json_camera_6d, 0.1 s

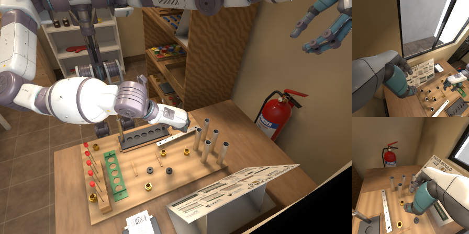R -3 36 743, 3 39 92, 98 15 -9, 25, tips 21 27 153, 22 89 155, 9 54 93. L 360 -221 534, -56 56 61, -21 -81 55, 42, tips 22 -27 153, 30 -89 155, 6 -89 154. Base. Camera 807, 4 -71 -71
{"right": {"position": [-0.003, 0.036, 0.743], "rotation": [0.175, -0.908, 0.380, 0.984, 0.150, -0.095], "gripper": 0.025, "thumb": [0.021, 0.027, 0.153], "index": [0.022, 0.089, 0.155], "middle": [0.009, 0.054, 0.093]}, "left": {"position": [0.360, -0.221, 0.534], "rotation": [-0.805, -0.184, -0.565, -0.205, -0.807, 0.554], "gripper": 0.042, "thumb": [0.022, -0.027, 0.153], "index": [0.030, -0.089, 0.155], "middle": [0.006, -0.089, 0.154]}, "base": [0.000, 0.000, 0.000]}

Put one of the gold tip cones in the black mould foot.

{"right": {"position": [0.021, 0.063, 0.785], "rotation": [0.119, -0.925, 0.361, 0.993, 0.108, -0.052], "gripper": 0.025, "thumb": [0.022, 0.027, 0.153], "index": [0.022, 0.089, 0.154], "middle": [0.009, 0.054, 0.093]}, "left": {"position": [0.362, -0.221, 0.537], "rotation": [-0.802, -0.183, -0.569, -0.204, -0.811, 0.548], "gripper": 0.042, "thumb": [0.022, -0.026, 0.153], "index": [0.030, -0.089, 0.155], "middle": [0.006, -0.090, 0.155]}, "base": [0.000, 0.000, 0.000]}
